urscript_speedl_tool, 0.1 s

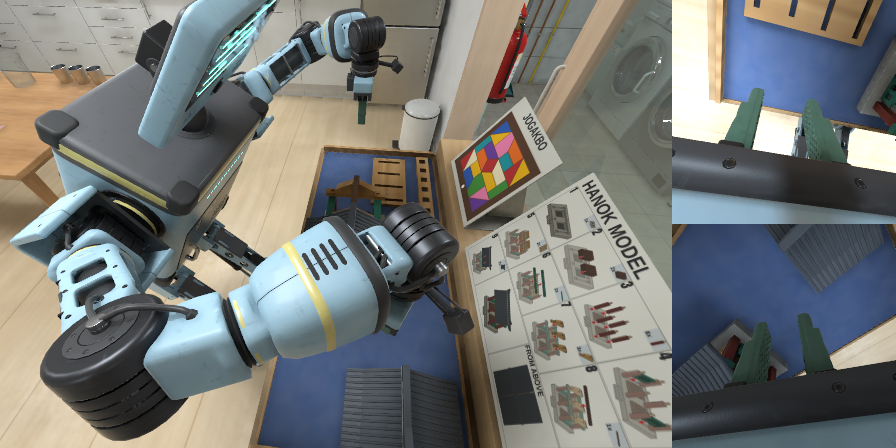R 88 490 210, 0 100 0, -57 0 -82, 28. L 72 473 812, 0 100 0, -12 0 -99, 39. Base. Camera 1506, -1 76 65, 100 1 0

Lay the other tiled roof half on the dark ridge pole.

speedl(in_tool([0.060, 0.035, 0.019, -0.01, -0.01, 0.68]), a=5) # right
rq_move(190) # right
speedl(in_tool([0.000, 0.000, 0.000, 0.00, 0.00, 0.00]), a=5) # left
rq_move(165) # left
set_base([0.000, 0.000, 0.00])
